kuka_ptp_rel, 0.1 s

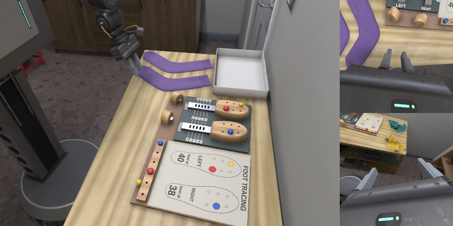R joints 100 137 -57 126 -70 32 -117, 215 -590 1176, 80 13 -58, 39 -85 34, 110. L joints 110 23 -114 128 -70 -19 9, 500 166 973, 41 -2 -91, -5 -100 0, 27. Torso joints 734. Base. Camera 931 -567 1558, -27 66 -70, 93 35 -3

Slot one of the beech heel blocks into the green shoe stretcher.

R: PTP_REL {A1 -0.03, A2 -0.13, A3 -0.01, A4 0.06, A5 0.02, A6 -0.12, A7 0.14}
L: PTP_REL {A1 -0.87, A2 1.51, A3 0.40, A4 -0.99, A5 0.98, A6 -0.67, A7 2.64}
L: GRIP(62.5)
